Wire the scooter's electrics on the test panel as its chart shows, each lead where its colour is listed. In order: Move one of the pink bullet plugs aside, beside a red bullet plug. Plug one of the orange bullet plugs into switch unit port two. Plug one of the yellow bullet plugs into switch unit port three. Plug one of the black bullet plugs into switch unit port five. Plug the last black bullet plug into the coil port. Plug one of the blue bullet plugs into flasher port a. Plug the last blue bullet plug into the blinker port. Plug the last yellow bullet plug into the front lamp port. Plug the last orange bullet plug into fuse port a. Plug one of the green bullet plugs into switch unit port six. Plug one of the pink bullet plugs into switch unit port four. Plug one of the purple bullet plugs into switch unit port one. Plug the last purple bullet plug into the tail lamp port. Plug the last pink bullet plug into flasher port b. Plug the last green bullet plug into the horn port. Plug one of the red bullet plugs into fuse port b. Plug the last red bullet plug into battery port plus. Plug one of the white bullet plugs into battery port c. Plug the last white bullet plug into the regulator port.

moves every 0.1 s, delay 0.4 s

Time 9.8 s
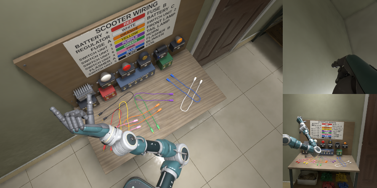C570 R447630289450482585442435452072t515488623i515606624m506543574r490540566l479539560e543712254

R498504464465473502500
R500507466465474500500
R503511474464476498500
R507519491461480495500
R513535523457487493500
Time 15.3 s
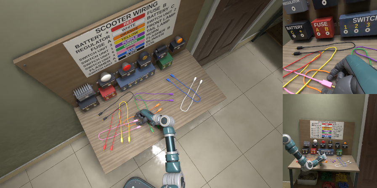C570 R495780307435570469457500590009t516529625i515562625m506543574r490540566l478539560e543742219

Rt499504499i500497499
R499499499t500514495i502487495m500500499r500500498l501500498
R499496499t501524491i504477490m500500497r500500497
R499491499t502529488i505473487r500500497l501500497
R500484499m500500497r500500497
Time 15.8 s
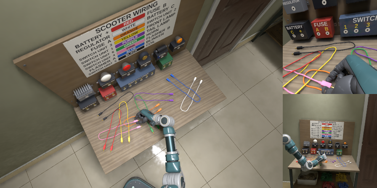C570 R495780307435570469457500590002t516534625i516557626m506543574r490540566l478539560e543742219

R500483499m500500497r500500497l500500497
R500488499m500500497r500500497
Rm500500497r500500497l500500498
Rm500500497r500500497l500501498
hold
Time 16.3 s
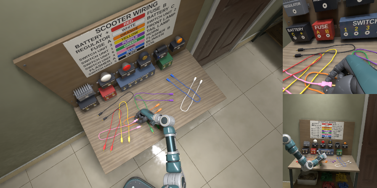C570 R495775307435570469457500590000t513536624i517556626m506544569r490540562l479539556e545742218

Rm500500497r500501498l500501498
hold
hold
R499499498m500501498r499501499l500501498
hold
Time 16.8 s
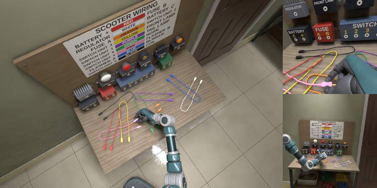C570 R495775307435570469457500590000t512536624i517556626m506544566r490540558l479540553e545741219

hold
R500499499t507527489r500501499
hold
R499494498498502497500
R498487497495506494500
R494485490493512492500
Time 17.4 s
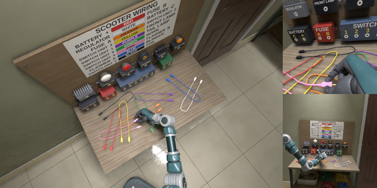C570 R494774307435570469457500590000t512536624i517556626m506545563r490542557l478542551e545741218

R490489481493519491500e508505475
R487494475493523492500
R486496474493525494500
R486498475493525495500
R486499475493525496500
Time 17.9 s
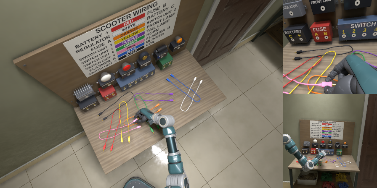C570 R493770303438574473473511596000t512537624i517556626m506545563r490542556l478542551e549741213

R486499475494525497500
R486500474494525498500
R487500474495525499500e484509476
R486500474496524500500e494503480
R487501474497524500500e497501483
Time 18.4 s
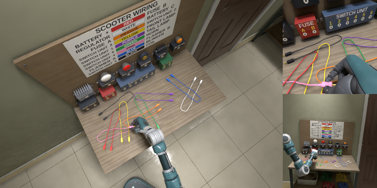C570 R486769291437577493517523596000t512537624i517556626m506545563r490542556l478542551e544748197

R487501474499525500500e492503483
R486500474500526500500e489504484
R486500473502526500500e487504486
R486501474503526499500e486505490
R486502474504526498500e484506494
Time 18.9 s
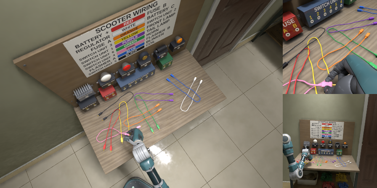C570 R480769280439578513552528581000t512537624i517556626m506545563r490542556l478542551e538751185

R485502474504526497500e481506500
R485503473505526497500e479507504
R484504471506522496500e477507499
R483507467507517494500e475505489
R482514465507511493500e484502488
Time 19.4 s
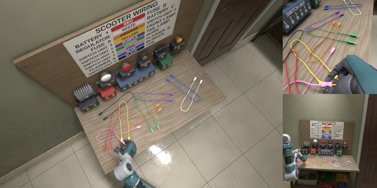C570 R473769267455577545586522547000t512537624i517556626m506545563r490542556l478542551e530754180

R483523467507505493500e494499489
R489526477507501493500e500499493
R495520489507500493500e500500497
R499511497506500494500
R499504499
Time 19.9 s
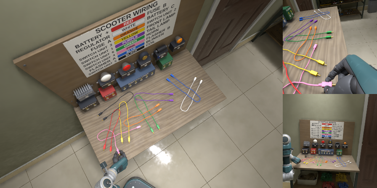C570 R466773253476574563596510525000t512537624i517556626m506545563r490542556l478542551e522755176

hold
hold
Rt506524490i504476489r500501500
Rt503511497i501489496
Rt500499500i501500500r500499500
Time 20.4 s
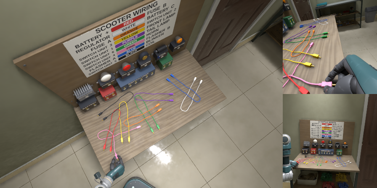C570 R464780249482569570597499525000t513537624i517557626m506545563r490542556l478542551e522755175

Ri501501500r500499500
Rt499498500i500501500
Rt499498500i500501500
Rt499495500i500502499
Rt500489500i499509499m500499505r500500503l501498502
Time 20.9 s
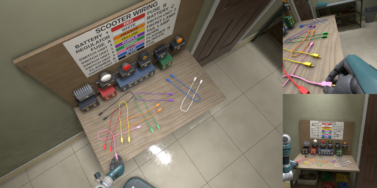C570 R464780249482569570597499525001t514535624i517559626m506545563r490542556l478542551e522755175

Rt500487500i498509499m500499504r500499504l501498505
Rt501488500i499506500m500499508r500499508l500499504
Rt500492500l500499503
Rm500501504l500500503
Rt500502500m500500502r500500502l500500503
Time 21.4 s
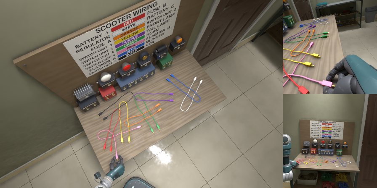C570 R464780249482570570597500525010t514530624i516565625m506544565r490541558l479540552e522755175

Rt500504500m500500502l500500503
Rt500505500m500500502
R501490499i499499500m500500502
R501477500l501500501
R509470512
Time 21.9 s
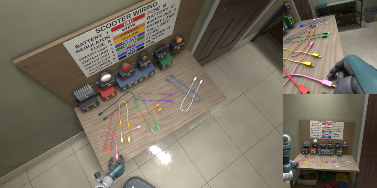C570 R464780249482570569597499525019t515522624i516569625m506543572r490540565l478539558e522756175

R521472529e510500519
R532479543e519498527
R535486548e521496527
R535491549500505500500e511498526
R534494549500512500500e497502527
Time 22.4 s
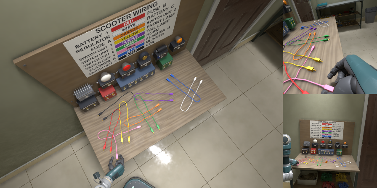C570 R468770254482570569597500525016t515525624i515568625m506543574r490540566l479539559e523756178

R534496549500518500500e485504531
R534497549500521500500e479503534
R534497550500522500500e477501538
R534497550500522500500e473499539
R534498550500522500500e463498536
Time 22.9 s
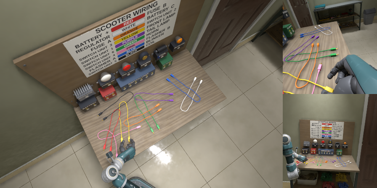C570 R484766278490570571599500515016t515525624i515568625m506543574r490540566l479539559e525756193

R535498549501523500500e450496534
R534500549500523499500e448491539
R533501549500522499500e462482550
R533501550500521500500
R534501549500521500500
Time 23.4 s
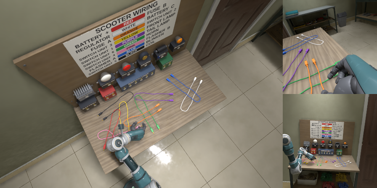C570 R503765304516570569597500477016t515525624i515568625m506543574r490540566l479539559e508755211

R527506539500516500500
R517513524501508500500
R508513509
R503506502
R500500499500500500500
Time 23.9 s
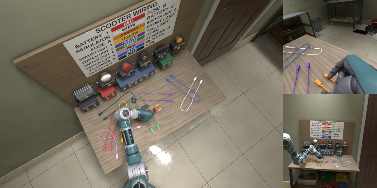C570 R521766330541570558582499442016t515525624i515568625m506543574r490540566l479539559e496742238

R500499499
R500499499
hold
hold
R506509495t500502500i500496500
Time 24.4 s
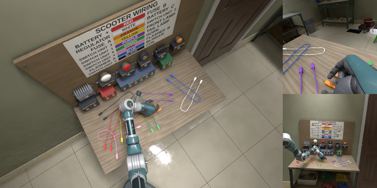C570 R524771334544570556579500439016t515525624i515568625m506543574r490540566l479539559e496740241

R512519492500499500500t500504500i500494500
R512521492
R507515495t500504500i501494500
R502510497t500503500i501494500
R501507498t500503500i501494500
Rt500503501i501494500
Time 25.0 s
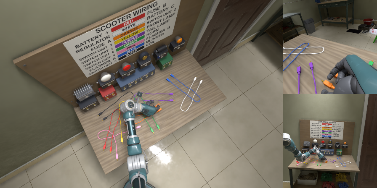C570 R527776332543570556580499439010t515528624i515564626m506543574r490540566l479539559e498741239

Rt500504500i501494500
R500500499t500505499i501493498
Rt501517495i502482493m500500498r500500498l500500498
Rt503527490i505473487m500500497r500500497
R500499499t503529488i506471486m500500497l500500497
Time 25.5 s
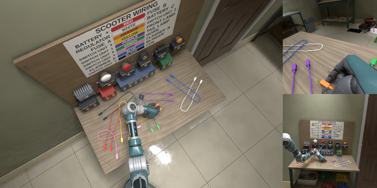C570 R528780332543570556580499439004t515531625i516557626m506543574r490540566l479539559e498742238

R501496499m500500497r500500497
R501492499m500500497r500500497l501501498
R501486498t504527489m500500497l501501498
R500482498m500500497r500500497l501501498
R500486498
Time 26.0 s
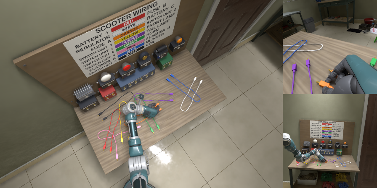C570 R528780332543571556580499439000t515534624i516554626m506543571r490540563l479539557e498742239

Rm500500497r500501497l500500498
hold
Rm500500497l500500498
R500497499501499501500
R501488499501495501500m500501498r499501499l500501499
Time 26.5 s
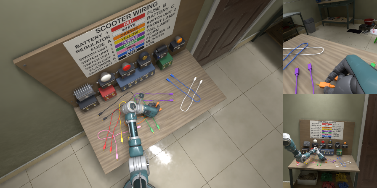C570 R528774332543571556580499439000t512535624i516555626m506543567r491540559l479540554e498742238

R501478498502490502500
R498468499503483504500
R492466502503476505500r500501499l500501499e520512481
R480475508503472505500e518509485
R470490513503471506500e512506489
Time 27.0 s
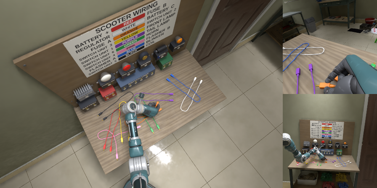C570 R528771332540570559582501443000t512534624i516554626m506544563r490542557l479541552e500744235

R464502517502472506500e508504492
R464507518502472506500
R465510519501472507500
R466511520500471507500
R468511525499471507500
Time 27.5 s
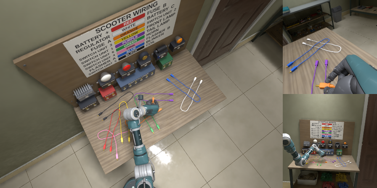C570 R517761337504570571598512483000t511534624i516554626m506544563r490543556l478542551e507748228

R471510528499473506500e514488519
R478507526499482504500
R487505519
R493502510500499501500
hold
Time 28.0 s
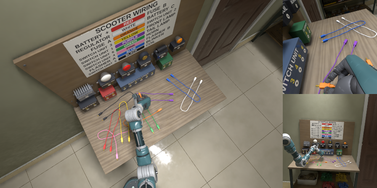C570 R496767349459568561591524535000t511534624i516554626m506544563r490543556l478542551e512746231

hold
hold
R501500499
hold
R498500500499501500500
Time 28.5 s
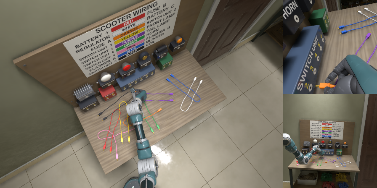C570 R492768355454568557588525540000t511534624i516554626m506544563r490543556l478542551e511744236

R493501502498504499500
R491501503498506499500
R492501503498506499500t508527489m500501500
R495500501
hold
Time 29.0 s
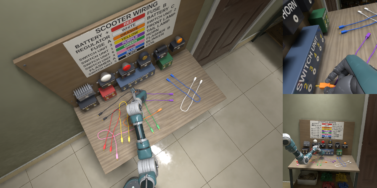C570 R491769355456569557589525538000t511534624i516554626m506544563r490543556l478542551e509743237

hold
hold
hold
hold
R501499498
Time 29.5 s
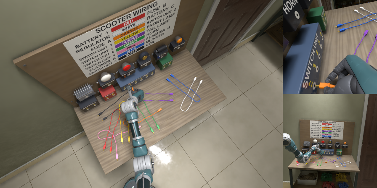C570 R489770356459570558591525533001t512534624i516554626m506545563r490543556l478542551e505742239

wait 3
R499499500
R498499501
R497498503
R497498503
R498498502
hold
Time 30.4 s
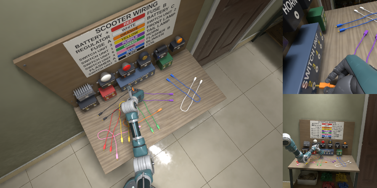C570 R489770357459570558591525533001t512534624i516554626m506545563r490543556l478542551e505742239

R500499500
hold
hold
hold
R497499501500502499500
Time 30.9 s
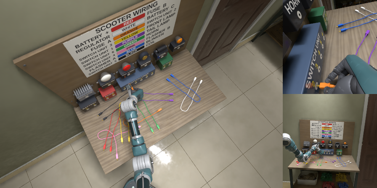C570 R488770358460570558591525533000t512534624i516554626m506545563r490543556l478542551e504741240

R495498502499504499500
R493498503499505500500
R493498504499505500500
R494499503
hold
R496499502501500500500
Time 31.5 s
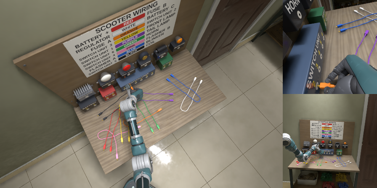C570 R487769358462571559592525529000t511535624i516554626m506545563r490543556l478542551e501739242

hold
hold
R496500503500500500500
R496500503500501500500
R495500504500502500500
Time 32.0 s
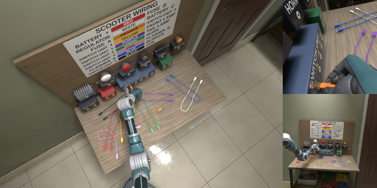C570 R487769359465572560594524525000t510535624i516555626m506545563r490543556l478542551e500739243

R493500504500502501500t511527489i506472486
hold
hold
R495500503501500500500
hold
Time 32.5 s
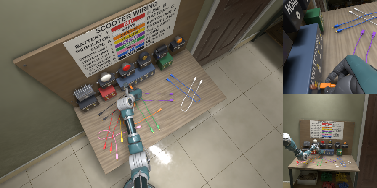C570 R487769359467573560594524522000t510536623i516555626m506545563r490543556l478542551e498738244

hold
hold
R494501504500500501500
R493501505500501500500
R492500505t513525489
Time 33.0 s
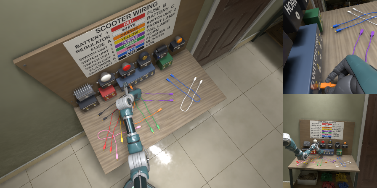C570 R487769359468573561595524522000t510536623i516555626m506545563r490543556l478542551e498738244

R492500505
hold
hold
R497500501t509518494i504477491
R501500499t503506499i501492498
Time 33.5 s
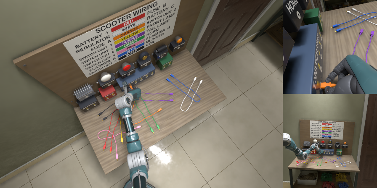C570 R486769360469573561595523520000t510537623i516556626m506545563r490543556l478542551e497736245

R501500499500500500500t500499500i499500500
Rt500499500i499501500
Rt500498499i500501499
R500499498500499500500t501498500i500501499
R505494492500495500500t501494500i499506498m500500502r500499502l500499501
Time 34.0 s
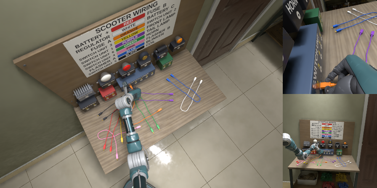C570 R486769360469573561595523520001t510536623i516558627m506545563r490543556l478542551e497737244

R510490485501489500500t503489501i499512498m500501504r500497503
R514487479502479499500t503487501i499516498m500499505r500498506l501498505e538516481
R514487477502470498500t503491501i500509500m500498507l500499503e551513479
R513489476503465498500t502496501i500502501r500500503l501499506
R510491475503464498500m500499505r500500502
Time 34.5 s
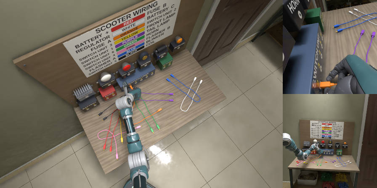C570 R487768358465573558593523527010t511530623i515565625m507546565r490541557l478541551e501740242

R507494473503464499500r500500502l501499504
R505495473504464499500r500500502l500500502
R503497473504464500500r500500502l500500501
R501498473504463500500t501500500r500500502
R500498473503463500500
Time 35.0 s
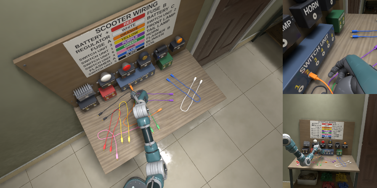C570 R492764345441573533565519574022t514521625i515573626m507543573r490540563l479539558e527743231

R499499473503464501500
R497499473503464501500
R496499474503464502500
R495499474503464502500
R495499474503464502500
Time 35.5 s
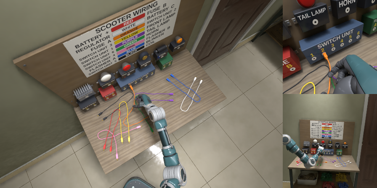C570 R492763328431572492502514599022t515521625i515573626m507543574r490540566l479539559e547736228

R494499473503464502500
R493499473502464502500
R493500472501464503500
R493499473501464503500
R493499472501464503500
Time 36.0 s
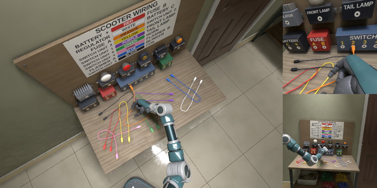C570 R491763315444572459449508585022t515521625i515573626m507543574r490540566l479539559e548730234

R493499472501464502500
R493499471500465502500
R493499470499465502500e481487522
R493500470499464502500e485482522
R494503471499466502500e488481520
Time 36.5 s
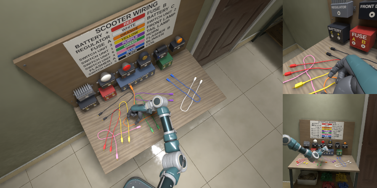C570 R488763301475571434408503539022t515521625i515573626m507543574r490540566l479539559e541725245

R497512477499478502500e493488512
R499519484e496499503
R500516491e497503499
Re497502499
hold
